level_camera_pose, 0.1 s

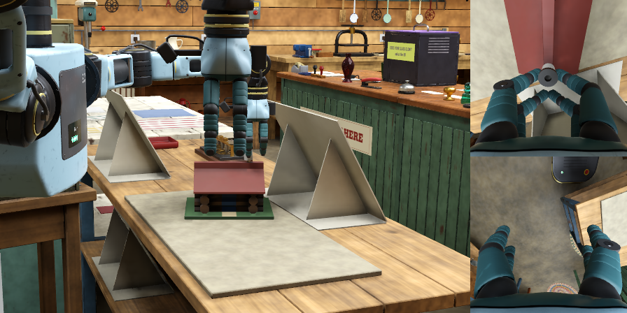R -11 167 954, 0 100 0, 0 0 100, 112, tips 19 -66 131, 19 66 131, -19 66 131, -19 -66 131. L 55 348 1781, 1 100 0, -3 0 100, 15, tips 19 15 131, 19 -17 131, -19 -7 128, -19 6 128. Base. Camera 516, 0 20 98, 100 -1 0
R497542488500600500500500600112t500500500i500500500m500500500r500500500 L514587695501600500497500600015t500500500i500500500m500500500r500500500 B500500500

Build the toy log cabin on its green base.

L514588695501600500497500600000t500493498i500513495m500503499r500497499
